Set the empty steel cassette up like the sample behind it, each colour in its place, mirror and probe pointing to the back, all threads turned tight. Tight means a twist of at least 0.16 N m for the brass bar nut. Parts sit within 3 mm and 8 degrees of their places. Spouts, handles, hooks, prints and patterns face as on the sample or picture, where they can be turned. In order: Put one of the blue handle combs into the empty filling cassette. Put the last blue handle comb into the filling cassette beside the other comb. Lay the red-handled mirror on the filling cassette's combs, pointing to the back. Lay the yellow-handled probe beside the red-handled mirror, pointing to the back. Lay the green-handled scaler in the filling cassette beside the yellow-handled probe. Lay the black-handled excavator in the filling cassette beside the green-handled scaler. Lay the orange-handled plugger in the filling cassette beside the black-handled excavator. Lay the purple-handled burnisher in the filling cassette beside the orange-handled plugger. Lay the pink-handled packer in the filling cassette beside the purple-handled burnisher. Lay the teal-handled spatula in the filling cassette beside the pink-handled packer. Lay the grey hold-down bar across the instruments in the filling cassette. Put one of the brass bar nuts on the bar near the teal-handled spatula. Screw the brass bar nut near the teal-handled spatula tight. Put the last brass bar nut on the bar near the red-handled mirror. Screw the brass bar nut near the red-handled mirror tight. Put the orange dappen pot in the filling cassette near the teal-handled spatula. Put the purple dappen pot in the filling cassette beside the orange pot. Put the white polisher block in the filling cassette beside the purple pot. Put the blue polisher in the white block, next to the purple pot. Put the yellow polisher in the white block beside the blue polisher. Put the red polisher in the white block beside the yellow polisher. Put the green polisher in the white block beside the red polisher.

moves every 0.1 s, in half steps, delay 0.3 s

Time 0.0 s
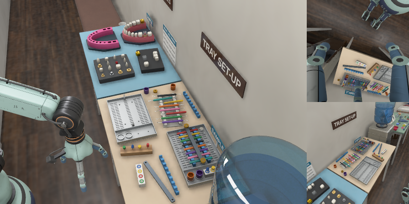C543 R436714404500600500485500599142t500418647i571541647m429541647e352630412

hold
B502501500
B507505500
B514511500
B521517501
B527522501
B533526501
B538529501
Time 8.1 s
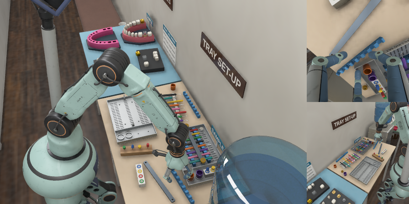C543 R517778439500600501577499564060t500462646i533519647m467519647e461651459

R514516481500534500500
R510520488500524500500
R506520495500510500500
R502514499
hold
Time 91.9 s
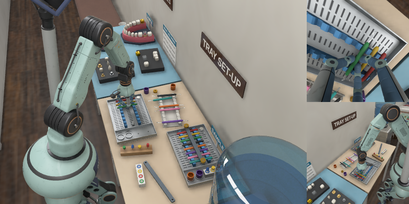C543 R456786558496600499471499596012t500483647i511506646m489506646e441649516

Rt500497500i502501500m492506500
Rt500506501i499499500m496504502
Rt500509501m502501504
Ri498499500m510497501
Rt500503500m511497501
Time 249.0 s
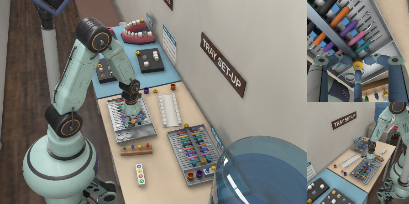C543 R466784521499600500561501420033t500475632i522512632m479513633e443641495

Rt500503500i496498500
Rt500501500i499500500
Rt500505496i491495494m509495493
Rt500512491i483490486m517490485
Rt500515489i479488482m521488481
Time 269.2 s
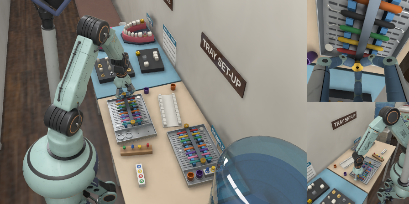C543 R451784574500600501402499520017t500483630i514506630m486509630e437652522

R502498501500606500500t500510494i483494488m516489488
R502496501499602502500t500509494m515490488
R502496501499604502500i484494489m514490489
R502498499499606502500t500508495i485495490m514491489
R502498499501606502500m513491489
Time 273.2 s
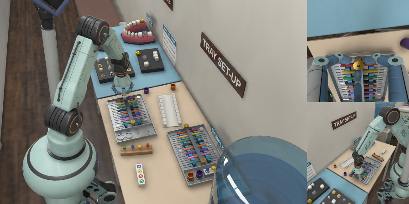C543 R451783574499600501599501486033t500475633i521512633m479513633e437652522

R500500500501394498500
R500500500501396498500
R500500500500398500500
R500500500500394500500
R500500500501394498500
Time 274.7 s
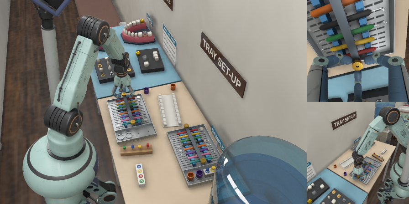C543 R451783574498600501405498532033t500475633i521512633m479513633e437652522

R500500500502394499500
R500500500502396499500
R500500500501400498500
R500500500501418498500
R500500500500440500500
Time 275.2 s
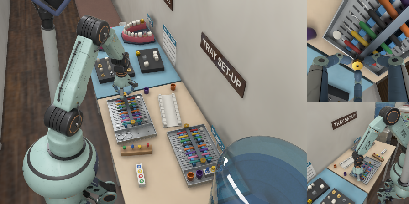C543 R451783574499600501421500439033t500475633i521512633m479513633e437652522

R500500500500468500500
hold
hold
R500500500500504500500t500506500i496498500m504497500
R502502501500510500500
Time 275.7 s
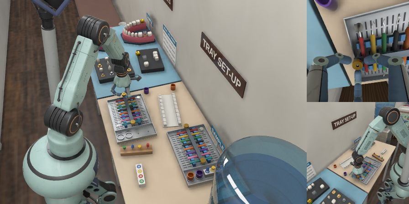C543 R451783574499600501456500410033t500475633i521512633m479513633e437652522

R502502501500526500500i496497500m504497500
R500500500500546500500t500503500i496497500m505497500
R500500500500572500500t500500499i498498499m503499499
R500500500499592502500t500507494i489494492m511494491
R501500498499602502500t500514489i481490484m519489483
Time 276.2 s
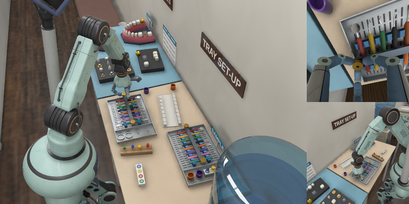C543 R451784574499600501439500421023t500481633i517509633m483509633e437652522

R500498500499606502500t500518487i477488479m522487479
R500496500499604502500t500515490i480489483m521487482
R500496500499606502500t500514491i481491485m520487483
R500496500498606501500t500513492i481492486m518488485
R500496500498604501500t500512492i482493487m517488486
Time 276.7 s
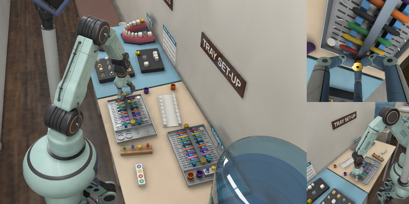C543 R451784574499600501400499501017t500483630i515506630m486509631e437652523

R500496500499606502500t500511493i483494488m516489487
R500496500499604502500t500510493i484494489m514489488
R500496500499604502500t500509494i485495490m514490489
R500498500500604500500i486495490m513490489
R501498498499604502500t500509495m513490490
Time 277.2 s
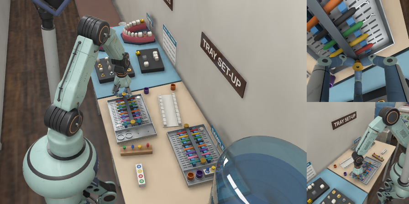C543 R451784574499600501446499584017t500483631i515507631m486509631e437652523

R501496498499604502500t500508495i487495491
R501498498499606502500m513490490
R501498498499606502500i487495491m512491490
R501498498499604502500
R501498498499604502500
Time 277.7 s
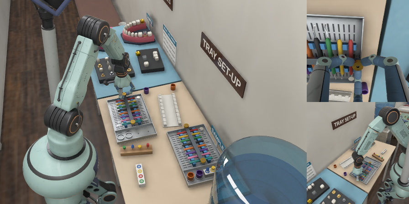C543 R451784574499600501540499592018t500483631i515507631m485509631e437652523

R501496498499604502500
R501496498499606502500
R501498498499604502500
R501498498499604502500
R499496498499604502500
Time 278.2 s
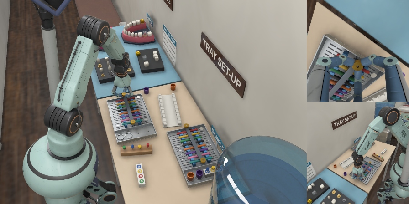C543 R451784574499600501598501517018t500483631i515507631m485509631e437652523

R499496498499606502500
R499498498500604500500
R499498498498604499500
R499496498499606502500
R498496499499602502500i487496491m511490491
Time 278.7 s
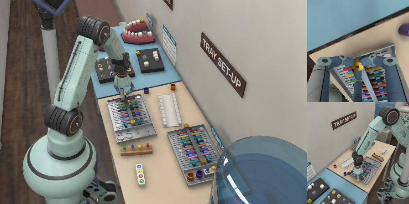C543 R451784574499600501570502428018t500482631i515507631m485508631e437652522

R498496499499582502500
R498496499500558500500
R498496499500534500500
hold
hold
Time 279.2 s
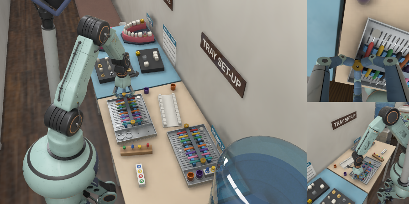C543 R451784574499600501495501400018t500482631i514508631m485508631e437652522

R498498499500494500500t500506496i490496493m510494493
R498498499500488500500t500502499i497498498m504498498
R498496499501472498500t500499500i501500500m499501500
R498498499501452498500t500497500i503501500m497502500
R500498500501428498500t500495500i504502500m496502500
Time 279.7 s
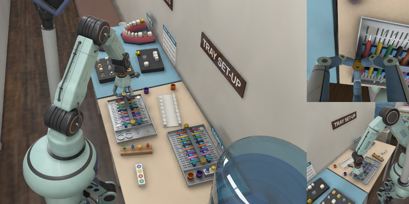C543 R451784574499600501494501400019t500482632i514509631m484507632e437652523

R500498500501408498500t500494500i505503500m495503500
R500500500501398498500t500497501m497503501
R500502500501396498500i503502501
R500500500500396500500
R500500500500396500500
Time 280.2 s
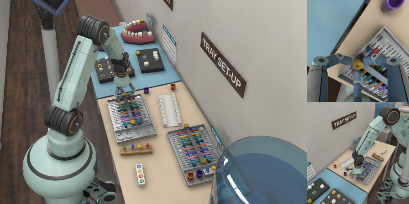C543 R451784574500600501560501420032t500475632i520511632m479511632e436652522

R500500500501396498500
R500500500502394499500
R500500500502394499500
R501500498501396498500
R500500500501396498500
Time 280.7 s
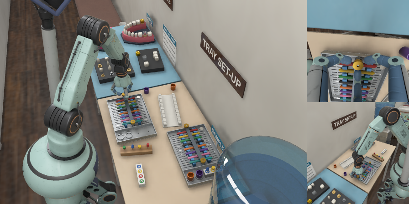C543 R451784574499600502600501506033t500475633i521512633m479512633e437652522

R500500500501396498500
R500500500501396498500
R500500500501396498500
R500500500501396498500
R500500500501396498500
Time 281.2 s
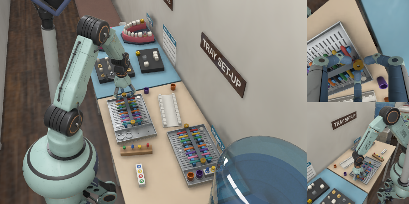C543 R451784574499600502550499586033t500475633i521512633m479512633e437652522

R500500500501396498500
R500500500501396498500
R500500500501396498500
R500500500501396498500
R500500500501394498500
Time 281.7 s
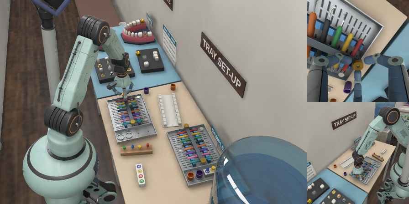C543 R451784574499600501456498590033t500475633i521512633m479512633e437652522

R500500500501396498500
R500500500501396498500
R500500500501396498500
R500500500501396498500
R500500500501396498500
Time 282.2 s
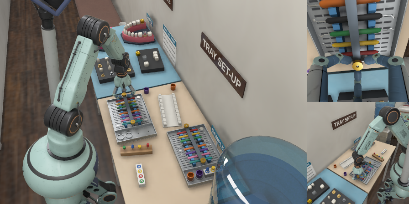C543 R451784574499600501401499513033t500475633i521512633m479512633e437652522

R500500500501396498500
R500500500501398498500
R500500500500418500500
R500500500500440500500
R500500500500470500500
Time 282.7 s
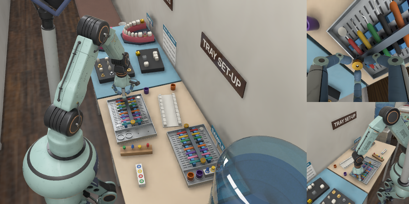C543 R451784574499600501433500426033t500475633i521512633m479512633e437652522

R500500500500490500500
hold
hold
R500500500500504500500t500506500i496498500m504498500
R500502500500510500500
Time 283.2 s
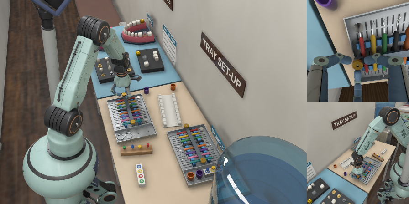C543 R451784574499600500457500410033t500475633i521512633m479512633e437652523

R500502500500526500500t500505500i496498500m505498500
R500500500500548500500t500504500i496497500m504498500
R500500500500574500500t500502498i495497497m505497497
R500500500500592500500t500509493i487492490m514492489
R501500498499602502500t500516487i480488481m521487480
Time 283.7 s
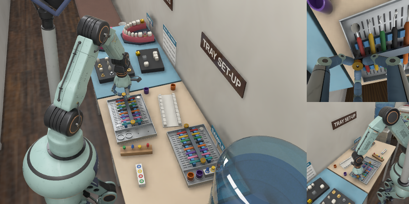C543 R451784574499600501439500421023t500481633i517510633m483510633e437652523

R501498498499604502500t500517488i479488482m522487480
R501496498500606500500t500515490i481490485m520488483
R501496498500604500500t500513491i483490487m519490485
R501496498499606502500m518491486
R501496498499606502500t500511492i485490488m517492487
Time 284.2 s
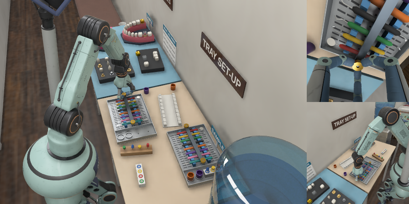C543 R451784574500600501400499501017t500483631i514509630m485507631e437652523

R501496498499604502500t500511493i486491489m516492488
R499496498499606502500t500510494i486491490m515492489
R499496498499606502500i486492490
R499496498499604502500t500509494i487492491
R499496498499606502500m514493490
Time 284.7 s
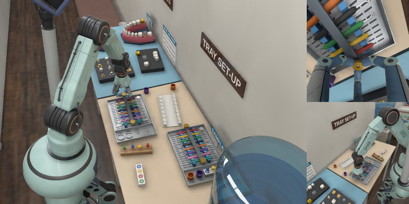C543 R451784574499600500446499584017t500483631i515508631m485508631e437652523

R498496499498604499500t500508494i488492491m513493490
R498498499498604499500i488493491m513493491
R498498499499604502500m512493491
R498496499499604502500i488493492
R498496499500606500500
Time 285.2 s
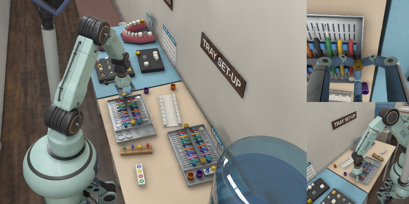C543 R452784574499600500540500592018t500483631i515508631m486508631e437652523

R498496499500606500500
R500496500500604500500
R500498500499604502500
R500496500499604502500
R500496500500606500500
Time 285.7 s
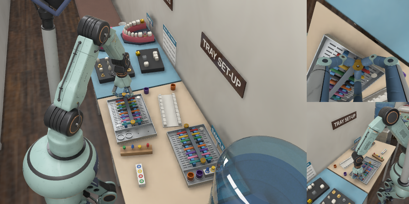C543 R451784574499600500598501518018t500483631i515508631m486508631e437652523

R500498500500604500500
R500496500499604502500
R500496500499604502500
R500498500498604499500
R500496500498602499500
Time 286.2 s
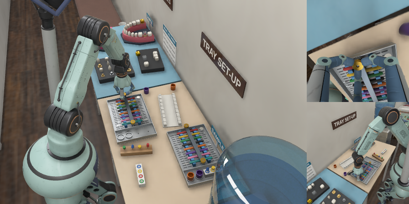C543 R451784574498600501569502428018t500482631i515508631m486508631e437652523

R502496501499582502500
R502496501499560502500
R502496501500532500500
hold
hold
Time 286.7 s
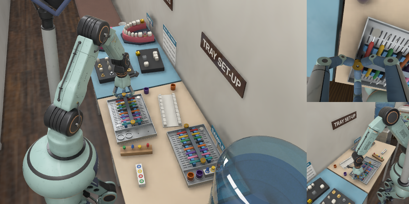C543 R451784574499600500495500400018t500482631i515508631m485508631e437652523

R502496499500496500500t500507496i491495494m510495494
R502496499500490500500t500502499i497498498m504498498
R502496501502472501500t500499500i501500500m499500500
R502498501502452501500t500497499i503501500m498501499
R502498501500426500500t500495499i504502500m497502499
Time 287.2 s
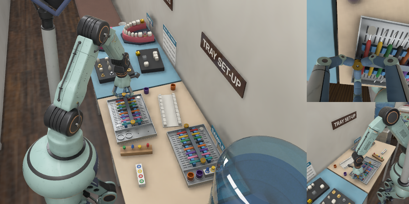C543 R451784574499600500493500400019t500482632i515508631m485508632e437652523

R500498500501406498500t500494500i505503500m496504499
R500500500501396498500t500496501i504503501m496504500
R501502498500396500500m497502501
R501502498500394500500
R500500500500396500500
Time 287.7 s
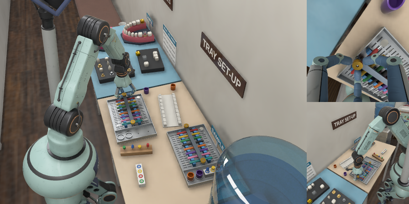C543 R452784574499600501560501420032t500475632i520511632m480512631e437652522

R500500500501396498500
R500500500502394499500
R500500500500396500500
R500500500500396500500
R500500500500394500500
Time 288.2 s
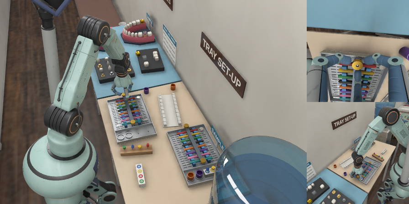C543 R452784574499600501600501506034t500475632i521512632m478512632e437652523

R500500500501394498500
R500500500501394498500
R498500499500396500500
R500500500500396500500
R500500500502396499500
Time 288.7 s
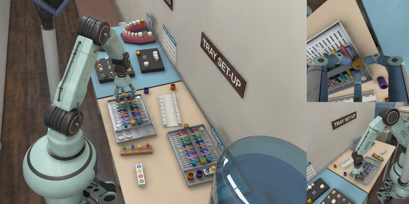C543 R452784574499600500550500587034t500475632i521512632m478512632e437652523

R500500500502394499500
R500500500500396500500
R500500500500396500500
R500500500501394498500
R500500500501398498500
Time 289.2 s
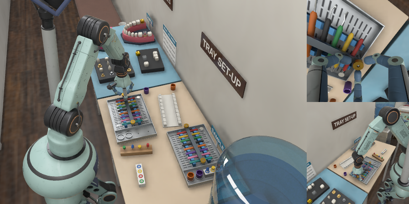C543 R451784574499600501457499590034t500475632i521512632m478512632e437652523

R500500500501396498500
R500500500501396498500
R500498500501394498500
R500500500500396500500
R500500500500396500500
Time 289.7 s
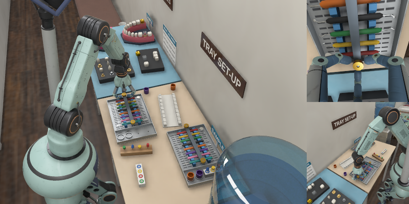C543 R452784574500600501401499514034t500475632i521512632m478512632e437652523

R500500500502396499500
R500500500502398499500
R500500500500416500500
R500500500500440500500
R500500500500470500500
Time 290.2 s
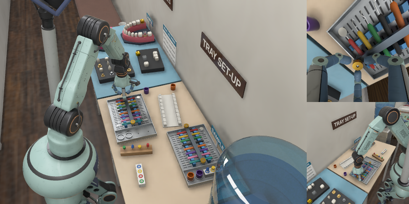C543 R451784574499600501433500426034t500475632i521512632m478512632e437652522

R500500500500490500500
hold
hold
R500500500500504500500t500506500i496498500m504498500
R500502500500510500500
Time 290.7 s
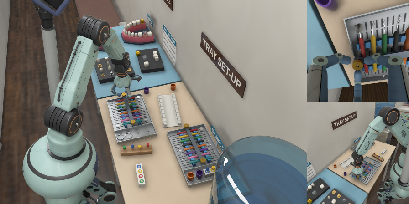C543 R451784574499600501457500410034t500475632i521512632m478512632e437652523

R500502500500526500500t500505500i496498500m504498500
R500500500500546500500t500503500i496498500m504498500
R500500500500574500500t500503500i496498500m504498500
R500500500499594502500t500502498i495497497m504497497
R500500500499602502500t500510493i486492489m514491489
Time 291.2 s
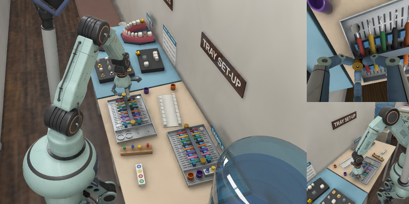C543 R451784574499600501440500420023t500481633i517510632m483510632e437652523

R500500500498604501500t500516487i478487479m522486479
R500498500498606501500i479488481
R502498501500606500500t500514490i482489484m519488483
R502496501500604500500t500513492i483489486m517488486
R502496501499604502500t500512493i484489487
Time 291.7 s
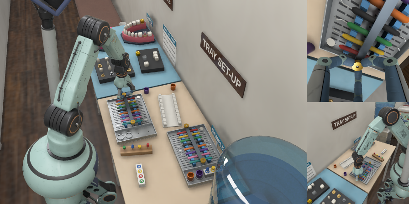C543 R451784574499600500400499501017t500483630i513509630m486509630e437652523

R502496501499604502500t500511493i485489488m516489488
R502496499499604502500t500510494i486490489m514489489
R502498499499606502500t500509494i487491490
R502498499499606502500i488491490m512490490
R502498499499606502500i488492491m512490491
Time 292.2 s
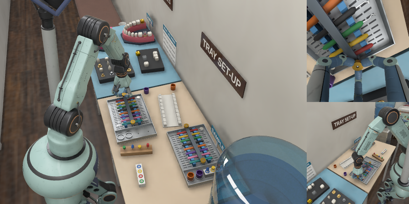C543 R451784574499600501446499584017t500483631i514508631m486510631e437652523

R501498498499604502500t500508495m511491491
R501498498499604502500i488492491
R501498496499604502500i489492491
R501498496499606502500
R501498498499604502500
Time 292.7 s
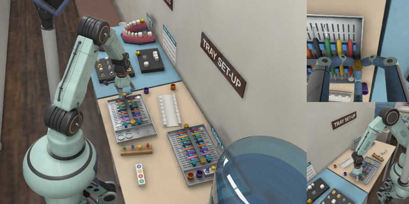C543 R451784575499600501540500592018t500483631i514508631m486509631e437652523

R501498498499604502500
R499498498499606502500
R499498498500606500500
R499498498498604499500
R499498498499604502500
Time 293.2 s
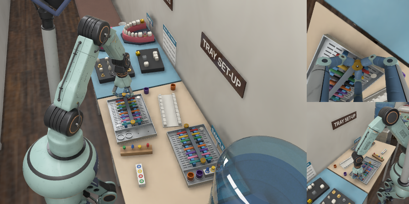C543 R452784574498600501599501517018t500482631i514508631m486509631e437652523

R499498498499604502500t500509494i488492490m511490491
R498496499499604502500
R498498499499606502500
R498498499500606500500
R500496500498600499500
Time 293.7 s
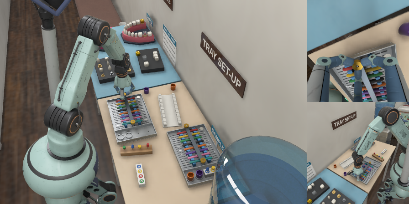C543 R452784574499600501569502428018t500482631i514508631m486509631e437652523

R499496502498582501500t500511493i487492490m511490490
R499496502499560502500
R499496502500532500500
hold
hold
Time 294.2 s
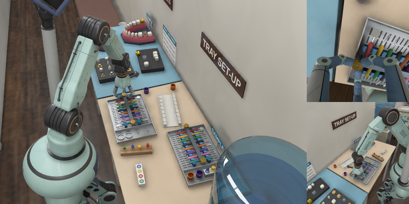C543 R451784574499600501494501400018t500482631i514508631m485508631e437652523

hold
R499496502500496500500t500506497i494495496m506495496
R499496502500490500500t500501500i499500500m501500500
R499496502501474498500t500498500i502501500m498501500
R499498502502452499500t500496499i503502499m497502499
R499498502502426501500t500494500i506502499m496502499
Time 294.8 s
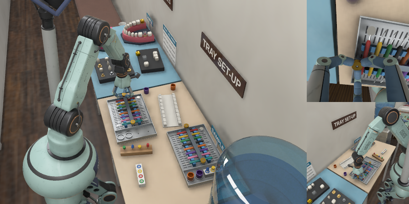C543 R451784574499600501492500400019t500482632i514508631m485508631e437652523

R500500500500406500500i506502500m496502500
R500500500501398498500i505502501m497502501
R500500500501396498500i502501501m498501501
R500500500500396500500
R500500500500396500500
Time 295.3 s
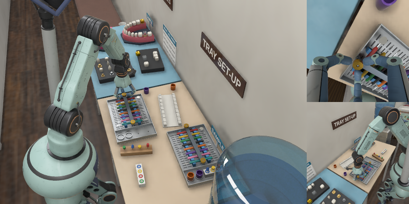C543 R451784574499600501551502414031t500476632i520512631m480511631e437652523

R501500498501396498500
R501500498502396499500
R500500500502396501500
R500500500500396500500
R500500500501396498500
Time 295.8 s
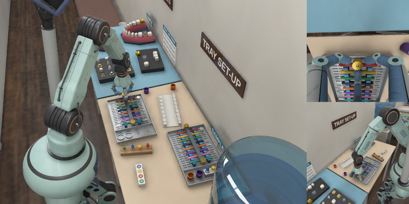C543 R451784574499600501600501496034t500475632i522512632m479512632e437652523

R500500500501394498500
R500500500500396500500
R500500500500396500500
R500500500501396498500
R500500500502396499500
